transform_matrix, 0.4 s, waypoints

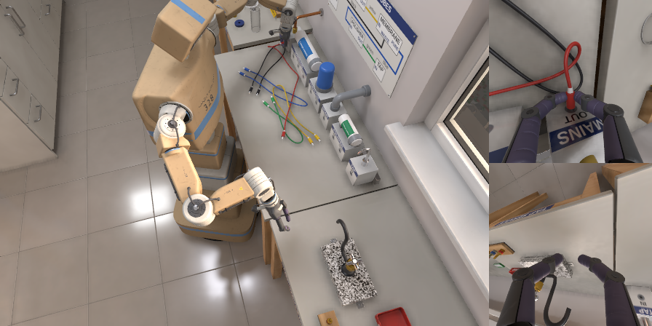R 452 -426 112, 44 -15 -88, -4 98 -19, 23, tips 0 -20 146, 0 20 147. L 315 661 51, -12 33 -94, -40 85 35, 7, tips 0 12 145, 0 -12 145. Base. Camera 445 -908 1328, -14 51 -85, 98 17 -6
right matrix: -0.896 -0.043 0.443 0.452 -0.121 0.981 -0.149 -0.426 -0.428 -0.187 -0.884 0.112; gripper: 0.023; thumb: 0.000 -0.020 0.146; index: 0.000 0.020 0.147
left matrix: -0.909 -0.400 -0.118 0.315 -0.416 0.847 0.330 0.661 -0.032 0.349 -0.937 0.051; gripper: 0.007; thumb: 0.000 0.012 0.145; index: 0.000 -0.012 0.145
base: 0.000 0.000 0.000

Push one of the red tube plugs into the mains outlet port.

right matrix: -0.897 -0.043 0.440 0.453 -0.118 0.983 -0.143 -0.425 -0.426 -0.181 -0.887 0.112; gripper: 0.024
left matrix: -0.909 -0.404 -0.105 0.327 -0.416 0.849 0.327 0.663 -0.043 0.341 -0.939 0.051; gripper: 0.000; thumb: 0.000 -0.021 0.123; index: 0.000 0.033 0.110
base: 0.000 0.000 -0.001
